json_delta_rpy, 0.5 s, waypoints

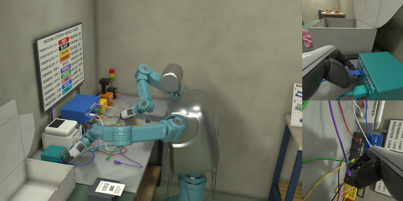R 477 -83 77, 39 -66 -64, 86 50 0, 5, tips 15 33 124, 15 60 126, 7 45 65. L 669 403 39, 70 10 -71, 12 -99 -3, 0, tips 11 -38 123, 15 -62 125, 6 -45 63. Base. Camera -2 1637 974, 16 -90 -40, -98 -19 4

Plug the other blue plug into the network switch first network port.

{"right": {"position": {"x": 1.8, "y": 0.0, "z": -0.6}, "rotation": {"roll": 0.0, "pitch": 0.1, "yaw": 0.0}, "grip": 0.00, "thumb": {"thumb_x": 1.0, "thumb_y": 7.6, "thumb_z": -1.5}, "index": {"index_x": 1.1, "index_y": -7.9, "index_z": -2.1}, "middle": {"middle_x": 0.0, "middle_y": 0.0, "middle_z": 0.2}}, "left": {"position": {"x": -2.3, "y": -0.2, "z": 6.5}, "rotation": {"roll": 0.0, "pitch": -0.6, "yaw": -0.8}, "grip": 0.05, "thumb": {"thumb_x": -0.1, "thumb_y": 3.4, "thumb_z": 0.3}, "index": {"index_x": -0.1, "index_y": -3.2, "index_z": 0.4}, "middle": {"middle_x": -0.1, "middle_y": -0.2, "middle_z": 0.9}}, "base": {"forward": 0.0, "left": 0.5, "turn_left": 0.0}}
